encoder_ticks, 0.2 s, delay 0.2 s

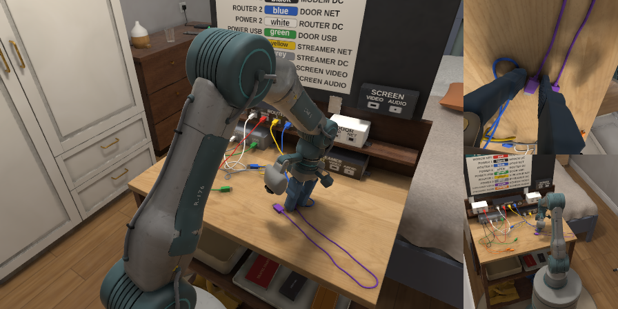R joints 20 28 107 8 56 -82, 487 -133 15, -14 18 -97, -82 53 21, 27. Torso joints 22. Base. Camera -169 -275 645, 74 37 -56, 41 -91 -5
2273,2366,3264,2142,2687,1118,27,22,0,0,2048

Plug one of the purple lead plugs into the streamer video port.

2277,2367,3267,2157,2684,1167,30,22,0,0,2048
